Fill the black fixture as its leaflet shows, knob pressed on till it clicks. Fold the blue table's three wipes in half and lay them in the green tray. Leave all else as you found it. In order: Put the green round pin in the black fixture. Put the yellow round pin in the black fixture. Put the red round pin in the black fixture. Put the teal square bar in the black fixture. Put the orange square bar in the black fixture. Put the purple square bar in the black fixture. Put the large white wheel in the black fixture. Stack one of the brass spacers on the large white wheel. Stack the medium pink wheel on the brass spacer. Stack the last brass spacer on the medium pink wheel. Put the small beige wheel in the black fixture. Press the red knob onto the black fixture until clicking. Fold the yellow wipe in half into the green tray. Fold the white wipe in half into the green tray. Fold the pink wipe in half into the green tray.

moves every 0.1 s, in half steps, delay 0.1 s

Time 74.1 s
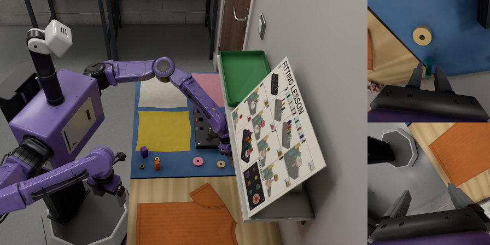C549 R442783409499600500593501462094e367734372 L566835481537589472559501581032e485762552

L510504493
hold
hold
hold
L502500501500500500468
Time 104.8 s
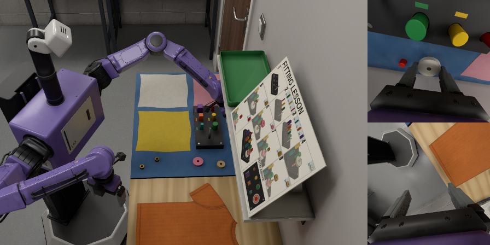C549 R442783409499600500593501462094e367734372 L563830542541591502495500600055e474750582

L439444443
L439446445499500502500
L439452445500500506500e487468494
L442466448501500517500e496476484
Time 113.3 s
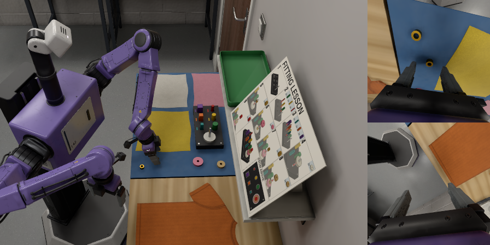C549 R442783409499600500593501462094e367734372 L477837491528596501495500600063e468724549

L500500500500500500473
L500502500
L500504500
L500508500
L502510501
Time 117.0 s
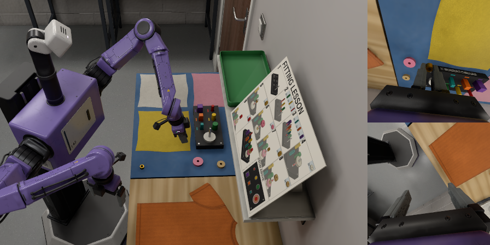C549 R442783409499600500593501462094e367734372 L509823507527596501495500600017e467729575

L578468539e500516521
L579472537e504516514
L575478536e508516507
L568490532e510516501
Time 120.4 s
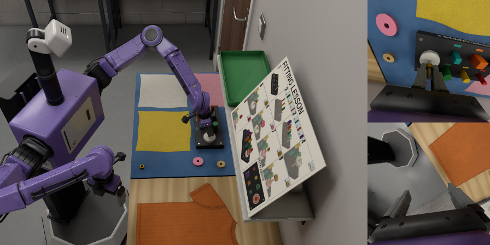C549 R442783409499600500593501462094e367734372 L537828519527596501495500600017e472739576

L500512500
L500512500
L500512500
L500512500
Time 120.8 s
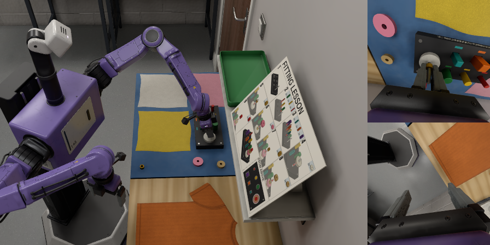C549 R442783409499600500593501462094e367734372 L537830519527596501495500600017e473740576

L500512500
L500510500
hold
hold
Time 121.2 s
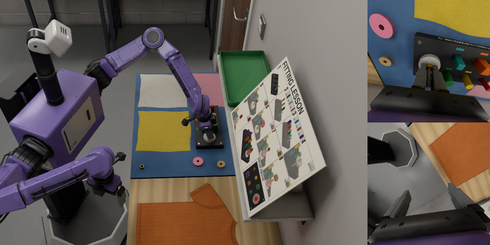C549 R442783409499600500593501462094e367734372 L537832519527596501495500600017e474741575

hold
L500500500500500500540
L500500500500500500540
L500500500500500500539
hold
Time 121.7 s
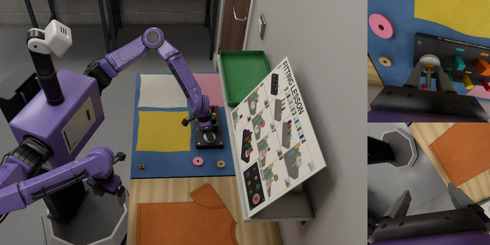C549 R442783409499600500593501462094e367734372 L537832519527596501495500600053e474741575

hold
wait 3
L496494499
L490490497
L481482493501500498500
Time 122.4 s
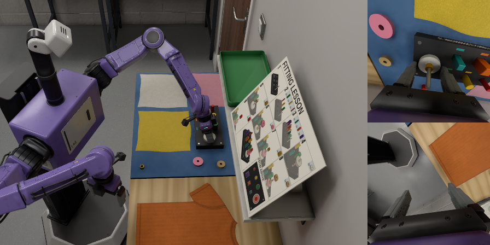C549 R442783409499600500593501462094e367734372 L537832519527596501495500600061e474741575

L470480489
L456482481
L447490474e489482501
L454500458e501488482
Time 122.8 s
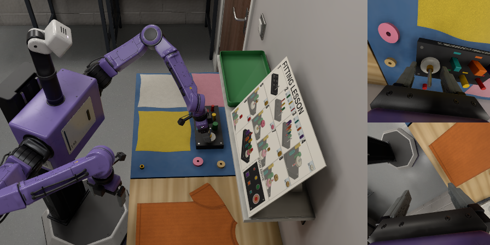C549 R442783409499600500593501462094e367734372 L532829517528596501495500600061e472738576

L469508443e514492460
L483512429e521496442
L491514424
L493514423
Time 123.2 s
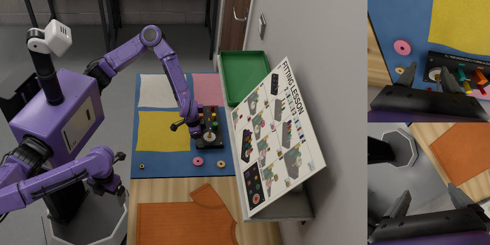C549 R442783409500600500593500462094e367734372 L525830508528596502495500600061e473736570

L495514426
L495524432
L497534445
L498542464e517526463
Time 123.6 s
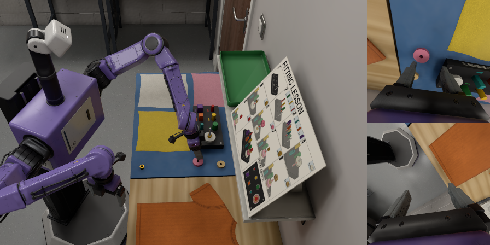C549 R442783409499600500593501462094e367734372 L524832496528596502495500600061e476736557

L499542483
L499534496
L500524500
hold
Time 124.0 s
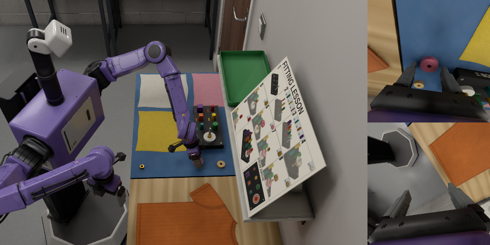C549 R442783409499600500593501462094e367734372 L523840489528596502495500600061e479740551

L500504500
hold
hold
L500500500500500500460
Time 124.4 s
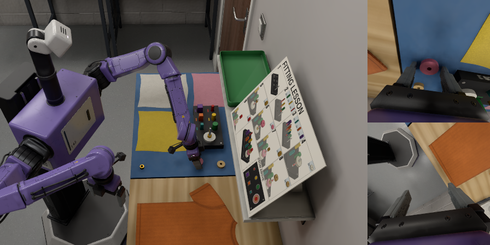C549 R442783409499600500593501462094e367734372 L523842489528596502495500600061e479741551

L500500500500500500460
L500500500500500500460
L500500500500500500490
L500500500500500500490
L500500500500500500490
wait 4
L500494500
L501486502
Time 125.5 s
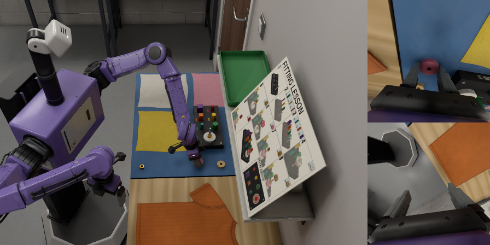C549 R442783409499600500593501462094e367734372 L523842489528596502495500600045e479741551

L501472502
L502460507
L505448518
L510442530e486480542
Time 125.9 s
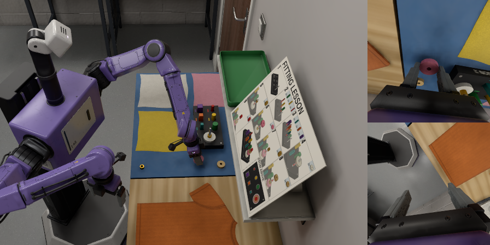C549 R442783409499600500593501462094e367734372 L524836490528596502495500600045e478739552

L515438542e483482551
L516438546e482484555
L517438551
L516440553
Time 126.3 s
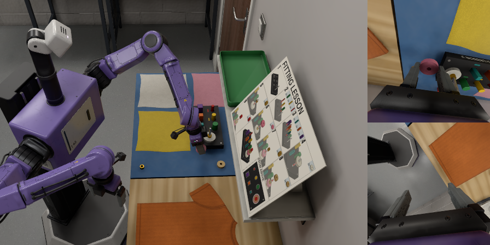C549 R442783409499600500593501462094e367734372 L527825498528596501495500600045e475735561

L520446554
L521456556
L528472560e487508546
L532490563
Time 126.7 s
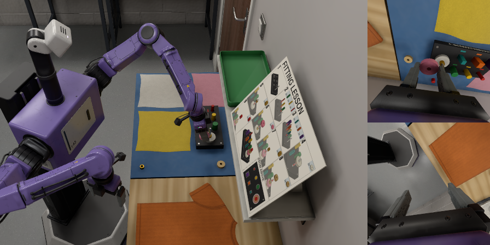C549 R442783409499600500593501462094e367734372 L530816508528596501495500600045e471733570

L531502557
L528508548
L520508533
L513506520
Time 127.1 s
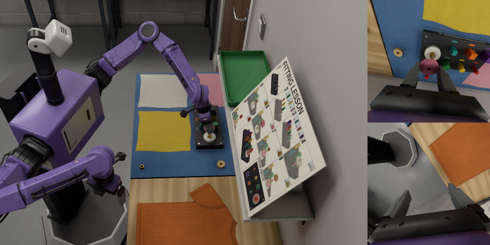C549 R442783409499600500593501462094e367734372 L536816518528596501495500600045e470735577

hold
hold
L500500500
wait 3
L498504499
L498508499
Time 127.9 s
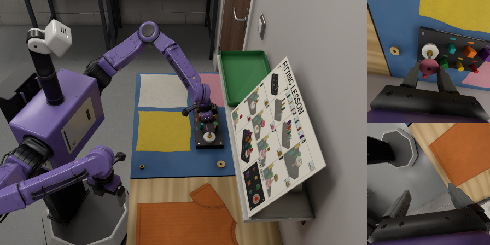C549 R442783409499600500593501462094e367734372 L537816519528596502495500600045e470736578

L498512499
L500512500
L500512500
L500512500
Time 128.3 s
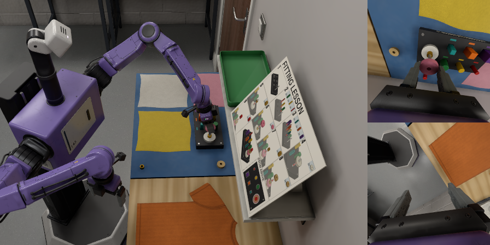C549 R442783409499600500593501462094e367734372 L537818519528596502495500600045e470737578

L500512500
L500514500e503510503
L500514500
L499512502
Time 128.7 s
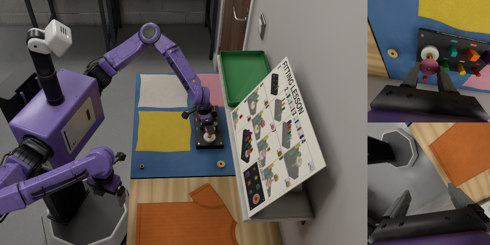C549 R442783409499600500593501462094e367734372 L537821519528596502495500600045e471737578

L500512500
L500512500
L500514500
L500512500
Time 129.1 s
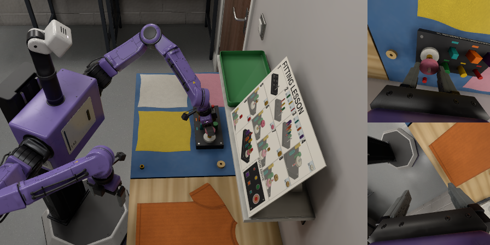C549 R442783409499600500593501462094e367734372 L537823519528596502495500600045e471739578

L500512500
L500512500
L500514500
L500514500
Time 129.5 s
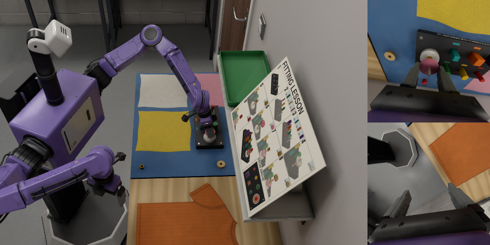C549 R442783409499600500593501462094e367734372 L537825519528596502495500600045e472739577

L500514500
L500512500
L500512500
L500510500
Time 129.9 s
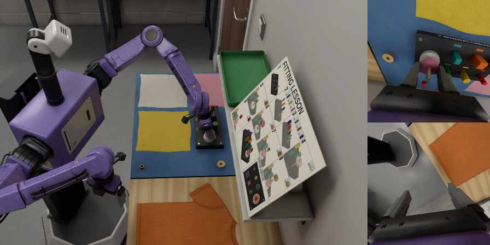C549 R442783409499600500593501462094e367734372 L537828519528596502495500600045e473740576

hold
hold
L499502502500500500510
hold
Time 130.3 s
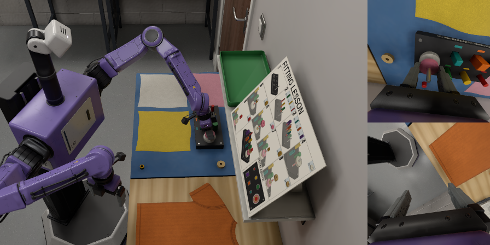C549 R442783409500600500593500462094e367734372 L537829519528596502495500600045e473740576

hold
hold
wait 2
L498494499
L494486498
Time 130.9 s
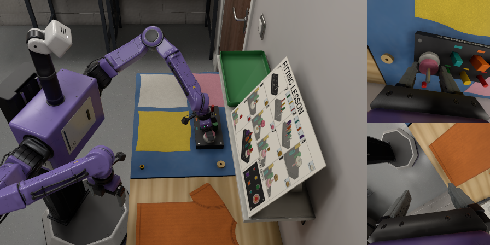C549 R442783409499600500593501462094e367734372 L537829519528596502495500600055e473740576

L484478497
L471472494499500502500e487490515
L449476487
L433482479
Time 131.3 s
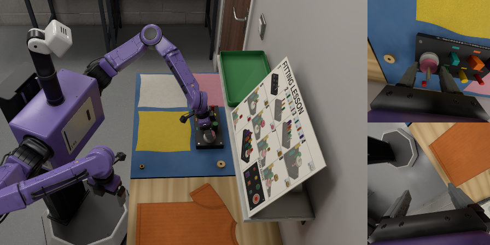C549 R442783409499600500593501462094e367734372 L534826519528596501495500600055e471739578

L423494469500504500500
L421502463500506500500e491480495
L421508456499506502500e495484488
L421510456501506502500e499484481
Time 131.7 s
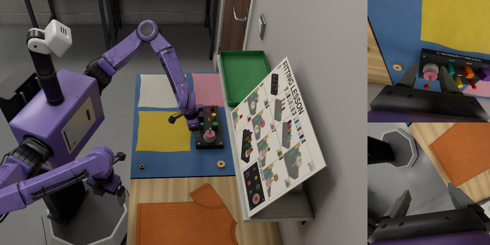C549 R442783409499600500593501462094e367734372 L521824514528596501497500600055e468735579

L422512454501506502500
L422510454500506500500
L422512454500506500500
L421510456499506502500e502482465
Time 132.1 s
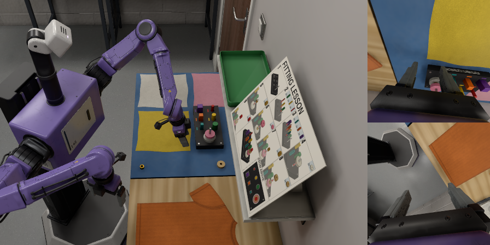C549 R442783409499600500593501462094e367734372 L507826506527596500500500600055e468731574

L421510456499508502500e502484463
L421512456499508502500e503486459
L422512454499508502500
L422512454499506502500
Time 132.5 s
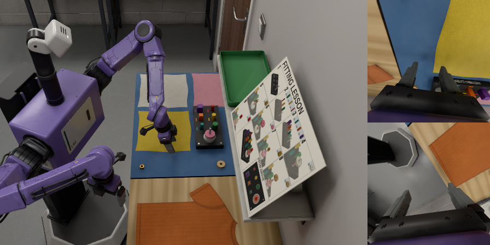C549 R442783409499600500593501462094e367734372 L492828498527596499505500600055e468727567

L422510454499506502500
L422510454499506502500e499486439
L421510456499506502500e499490439
L423514457499506502500e498492435
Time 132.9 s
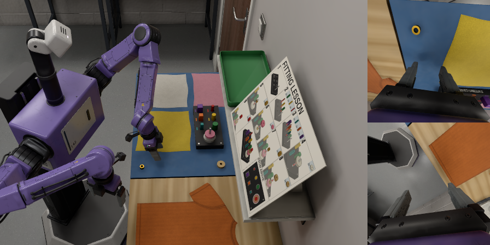C549 R442783409499600500593501462094e367734372 L477830490526596498509500600055e467723556

L432522462499506502500e497496430
L444534465e499504431
L461544476e505514439
L479548486498502499500e510520451
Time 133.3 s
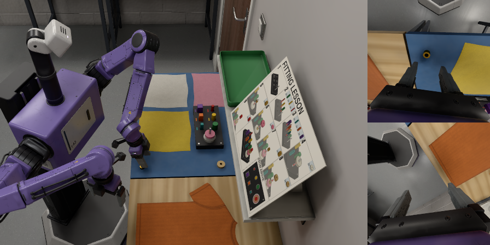C549 R442783409499600500593501462094e367734372 L464834483525597497512499599055e467723543

L491538495e511518470
L498526499
L500512500
hold
